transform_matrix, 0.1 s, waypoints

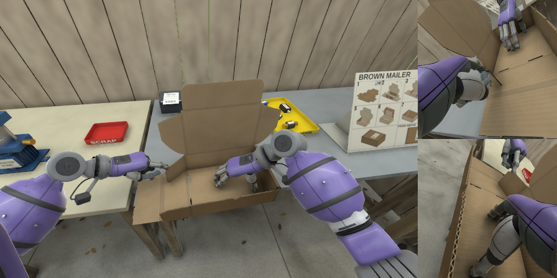R 492 43 795, 0 3 -100, -17 98 3, 96, tips 15 -10 123, 21 105 124, 4 106 125, -12 107 122. L 418 306 816, 24 -20 -95, -75 58 -31, 0, tips 32 -78 95, 28 -110 121, 6 -41 64, -10 -37 58. Base. Head 19 42. Camera 177 27 1275, 70 24 -67, 33 -95 0
right matrix: -0.985 -0.173 0.003 0.492 -0.173 0.985 0.027 0.043 -0.007 0.026 -1.000 0.795; gripper: 0.096; thumb: 0.015 -0.010 0.123; index: 0.021 0.105 0.124; middle: 0.004 0.106 0.125; ring: -0.012 0.107 0.122
left matrix: -0.612 -0.752 0.244 0.418 -0.791 0.579 -0.197 0.306 0.006 -0.314 -0.949 0.816; gripper: 0.000; thumb: 0.032 -0.078 0.095; index: 0.028 -0.110 0.121; middle: 0.006 -0.041 0.064; ring: -0.010 -0.037 0.058
base: 0.000 0.000 0.000
head: 0.332 0.736

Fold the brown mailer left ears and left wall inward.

right matrix: -0.986 -0.167 0.004 0.492 -0.167 0.986 0.004 0.043 -0.005 0.003 -1.000 0.789; thumb: 0.015 -0.007 0.123; index: 0.021 0.106 0.124; middle: 0.001 0.107 0.126
left matrix: -0.666 -0.637 0.388 0.427 -0.746 0.565 -0.353 0.245 0.005 -0.525 -0.851 0.804; index: 0.029 -0.110 0.121; middle: 0.006 -0.040 0.064
head: 0.322 0.737
